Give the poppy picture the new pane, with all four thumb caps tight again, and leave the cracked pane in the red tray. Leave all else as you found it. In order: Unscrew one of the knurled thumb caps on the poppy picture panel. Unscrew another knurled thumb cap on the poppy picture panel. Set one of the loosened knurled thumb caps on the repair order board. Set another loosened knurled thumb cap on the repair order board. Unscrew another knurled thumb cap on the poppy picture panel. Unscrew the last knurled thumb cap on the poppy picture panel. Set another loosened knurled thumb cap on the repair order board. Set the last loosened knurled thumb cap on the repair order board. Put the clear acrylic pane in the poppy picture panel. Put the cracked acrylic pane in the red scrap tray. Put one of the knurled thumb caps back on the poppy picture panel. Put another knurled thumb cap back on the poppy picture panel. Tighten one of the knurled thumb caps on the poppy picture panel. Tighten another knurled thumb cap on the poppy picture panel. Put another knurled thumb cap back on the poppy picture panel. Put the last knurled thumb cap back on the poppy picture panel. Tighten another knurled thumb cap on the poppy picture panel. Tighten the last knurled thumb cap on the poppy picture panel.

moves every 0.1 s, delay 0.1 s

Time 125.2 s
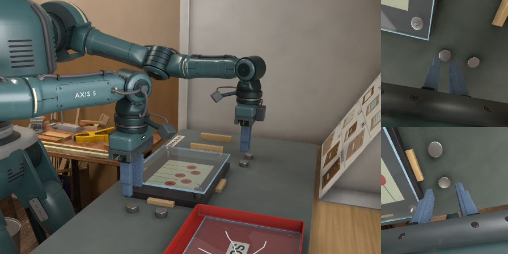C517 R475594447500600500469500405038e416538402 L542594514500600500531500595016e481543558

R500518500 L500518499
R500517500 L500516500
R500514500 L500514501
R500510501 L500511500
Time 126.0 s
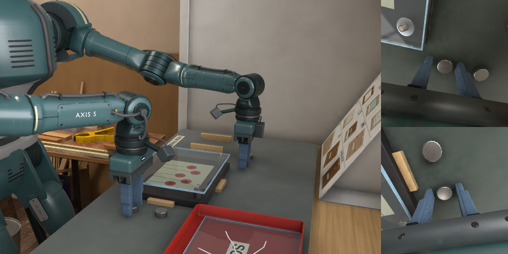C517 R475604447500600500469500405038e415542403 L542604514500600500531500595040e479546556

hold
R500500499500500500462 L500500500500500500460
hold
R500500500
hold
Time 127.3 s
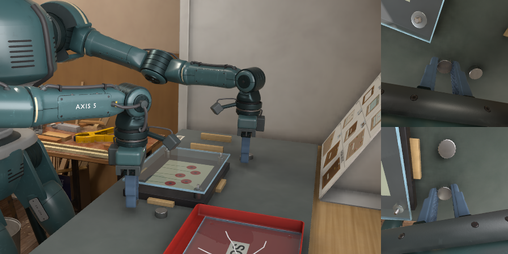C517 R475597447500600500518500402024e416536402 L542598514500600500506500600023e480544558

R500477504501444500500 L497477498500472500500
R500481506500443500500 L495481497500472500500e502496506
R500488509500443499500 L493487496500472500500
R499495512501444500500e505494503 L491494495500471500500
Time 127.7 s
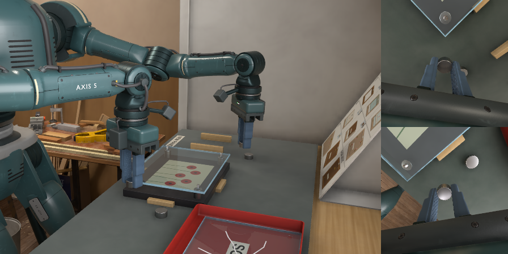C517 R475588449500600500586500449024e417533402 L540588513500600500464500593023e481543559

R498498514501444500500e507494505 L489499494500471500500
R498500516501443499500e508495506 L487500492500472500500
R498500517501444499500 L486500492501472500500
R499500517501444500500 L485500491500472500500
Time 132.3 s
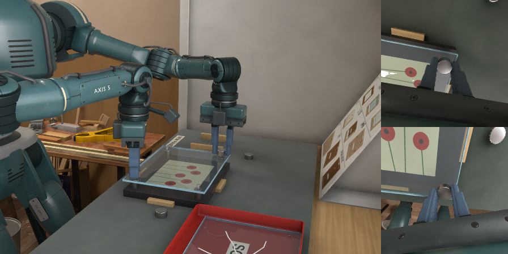C517 R474592467500600500483500401024e425542411 L525593505501600500585500447023e482544567

R501502499499561500500 L500501500500560501500
R501502499499560500500 L500501500500559501500
R500502499499560500500 L500501500500559501500
R500502499499559501500e499507502 L500501500500558501500e502493501
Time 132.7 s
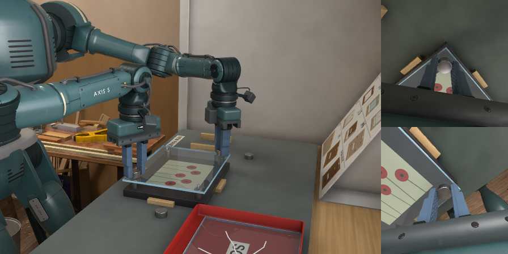C517 R474592467500600500413500451024e424545411 L525593505501600500512500401023e482542568

R500502499499556501500 L500501500500555501500
R500502499499536501500 L500501500500535501500
R500501499500514500500
L500501500500502500500
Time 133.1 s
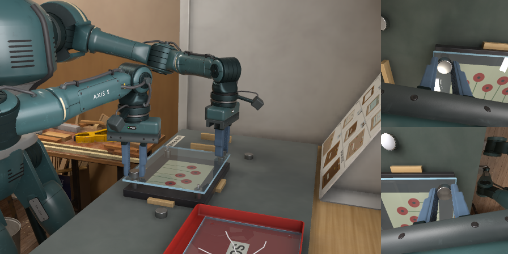C517 R474593467500600500401500513024e424547412 L525593505500600500451500413023e483540568

hold
hold
R500502499500500500512 L500501500500499500512
hold
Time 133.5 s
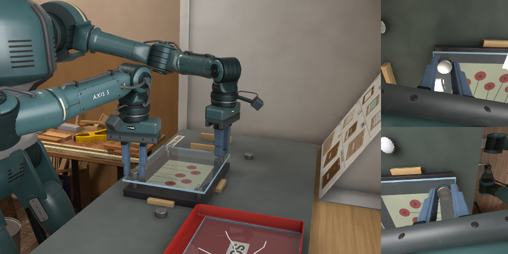C517 R474593467500600500401500514024e424547412 L525593505500600500450500413023e483540568

hold
hold
R500499500500496500500 L500500500500496500500
R500499500500475500500 L500500500500476500500
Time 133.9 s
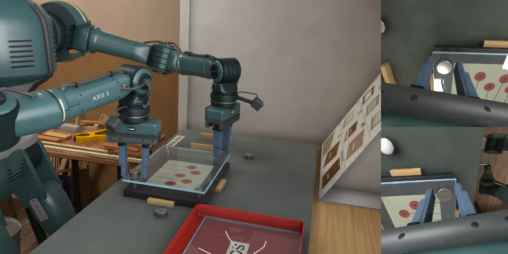C517 R474593467500600500401500513036e424547412 L525593505500600500451500413035e483541568

R500500500500453500500 L500500500500453500500
R500500500500444500500e503490499 L500500500500443500500
R500500500501442500500 L500500499501442500500
R501500500501441500500 L500500500501441500500
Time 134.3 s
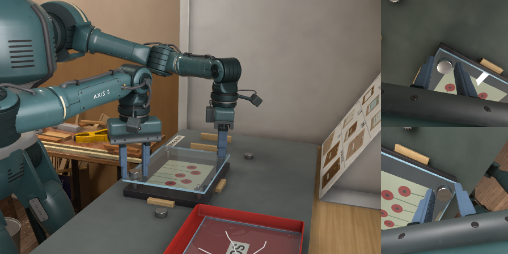C517 R474593467500600500415500448036e424544411 L525593505500600500518500402035e482543567

R501500500501441500500 L500500500501441499500e499502500
R500499501500440500500 L500500500500441499500
R500500500500441499500e501492498 L500499500500441499500
R500500500501441499500 L500500500500441500500
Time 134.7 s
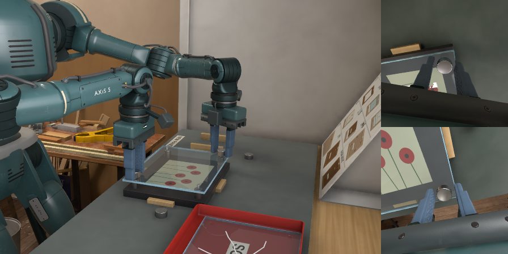C517 R474593467500600500487500401036e425541410 L525593505500600500588500452035e482545567

R500500500501441500500 L500500499500441500500
R500500501500442500500 L500500500501441500500
R500500501500442500500e503490500 L500500500501442500500
R500499500501441500500 L500500500500442500500
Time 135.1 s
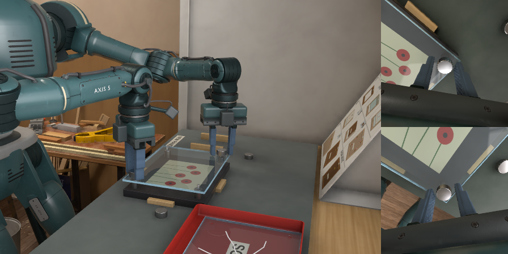C517 R474593467500600500560500420036e425539410 L525593505500600500596500527035e481547566

R500499499501441500500 L500500500500441499500e498506498
R500500500500441500500 L500500500501441499500
R500500500500441499500 L500499500500441500500
R500500500501441500500 L500500500500441500500
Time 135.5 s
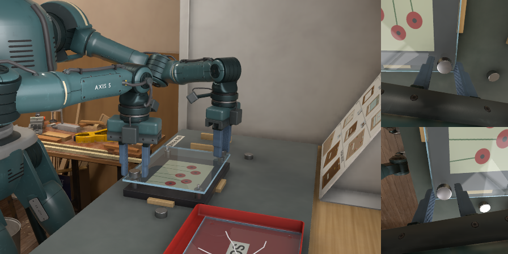C517 R474593467500600500600500507036e426536410 L525593505500600500530500596035e479550564

R500500500501441500500 L500500500500442500500e498505496
R500500500501441500500 L500500499500442499500
R500500500501441499500e501494500 L500500500501441499500
R500500500501442499500 L500500500501441500500
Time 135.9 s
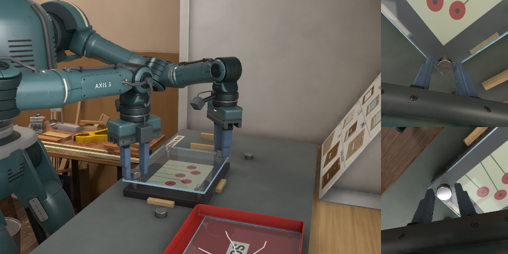C517 R474593467500600500557500582036e426534410 L525593505500600500445500584035e478553562

R500499500500441499500 L500500500500441500500
R500500500500441500500 L500500500500441499500
R500500500500445500500e501494500 L500500500500445499500e497506495
R500500500501466500500 L500500500500466500500
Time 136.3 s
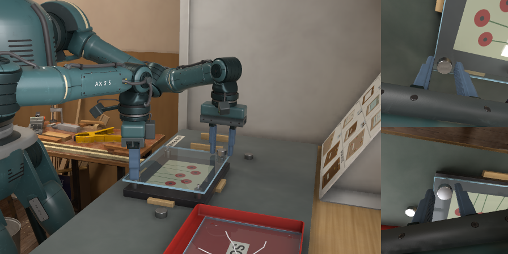C517 R474592467500600500484500599036e426533410 L525593505500600500402500521035e476556560

R500500500500488500500 L500500500500488500500
R500500500500498500500
hold
R500500500500501500464 L500500500500501500464
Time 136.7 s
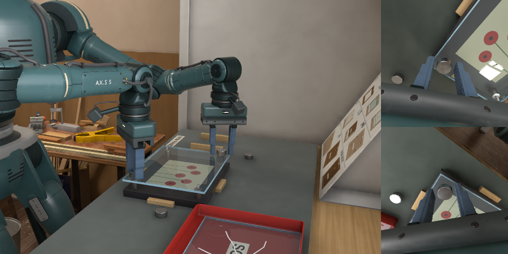C517 R474592467500600500454500589036e426531410 L525593505500600500401500490035e476557559

hold
R500500500500500500500
hold
hold
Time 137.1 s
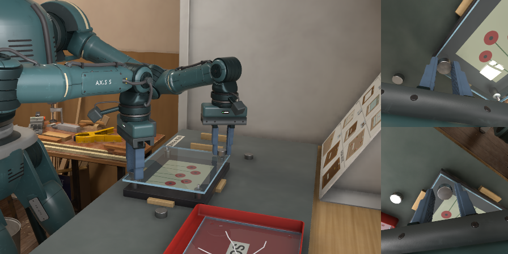C517 R474592467500600500455500589028e426531410 L525593505500600500400500490024e476557559

hold
R500500500500504500500 L500500500500504500500
R500500500500525500500 L500500500500524500500
R500500500500547500500 L500500500500547500500
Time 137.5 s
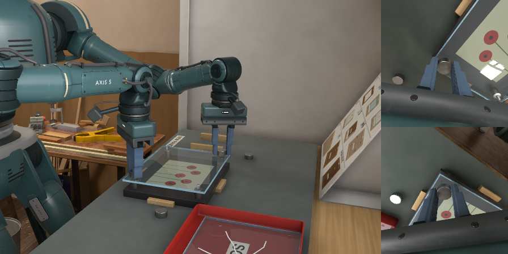C517 R474592467500600500457500590024e426532410 L525593505500600500400500493024e476557559

R500500500499556500500 L500500500500557500500
R500500500499558501500e500502500 L500500500500558500500
R500500500499559501500 L501500500500559501500
R500500500499559501500 L501500500500559501500e505489506
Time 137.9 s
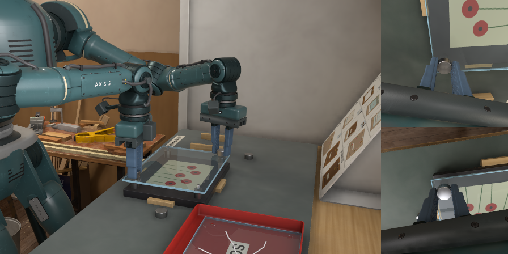C517 R474592467500600500532500595024e426533409 L525593505500600500424500565024e477554562

R500500500499559500500 L501500500500559500500
R500500500499559501500 L501500500500559500500
R500500500499559501500 L501500500500558501500
R500500500499560501500e500504501 L501500499500559501500
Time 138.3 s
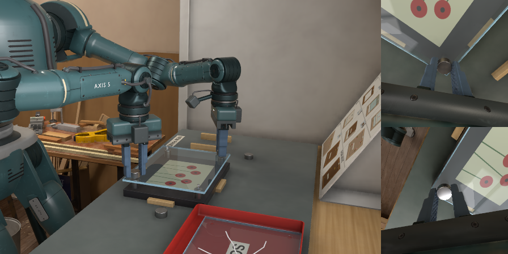C517 R474592467500600500597500524024e426536410 L525593505500600500513500599024e480550564

R500500500499559501500 L501500499499560500500
R501500500500559501500 L501500499499559500500
R501500500500559500500e500503501 L501500499499558500500
R501500500500559500500 L501500498499559501500
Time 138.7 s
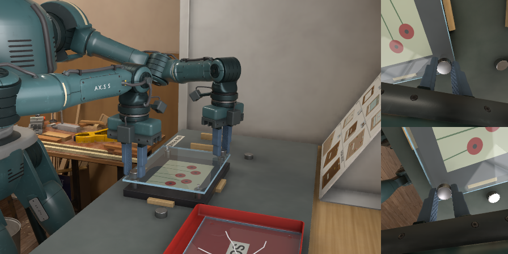C517 R474593467500600500580500440024e425538410 L525593506500600500585500552024e481547566

R501500500500558500500 L500500498499559501500
R501500500499559500500 L500500498499559501500e503491503
R501500500499559501500 L500500498499559501500
R501500500500559500500e500505502 L499500498499559501500
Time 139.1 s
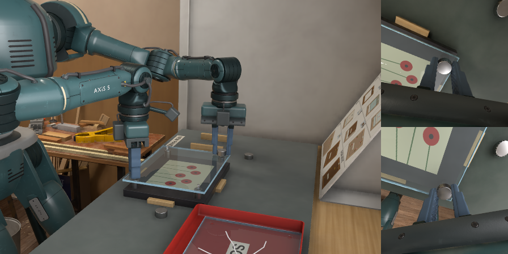C517 R474593467500600500504500400024e425541411 L525593506500600500595500468024e482544567

R501500500499560500500 L499500498500560501500
R501500499499560500500 L499500498500560501500
R501500499499559500500 L499500499500559501500
R501500499499559500500e499505501 L498500499500559501500
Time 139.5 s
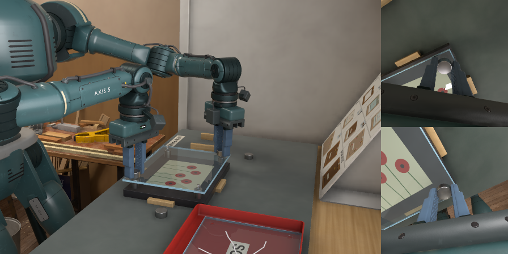C517 R474593467500600500425500434024e424544411 L526593505501600500534500406024e482542567

R501500499499559500500 L498500499500559501500
R501500499499555500500 L498500499500555501500
R501500499499534501500 L499500500500534501500
R500500499499512501500 L499500500500512501500
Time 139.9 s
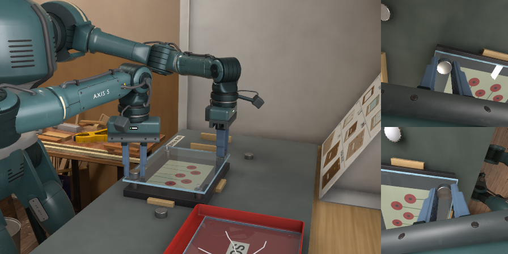C517 R474593467500600500400500509024e424547412 L525593505501600500455500411024e483541568

R500500500500502500500
R500500500500500500500
R500500500500500500512 L499500500500500501512
hold
